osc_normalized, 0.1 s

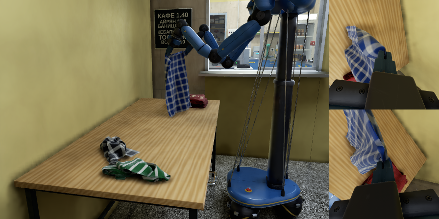R 593 -104 1274, 60 14 -79, 72 -52 45, 2. L 696 100 1276, 48 -9 -87, 75 -46 46, 3. Base. Camera 258 2019 1359, 23 -94 -25, -97 -23 -2

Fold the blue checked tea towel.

[0.096, -0.009, 0.003, -0.050, 0.016, 0.059, 1.00, 0.035, 0.012, 0.001, -0.011, 0.022, 0.056, 1.00, 0.000, 0.000, 0.000]
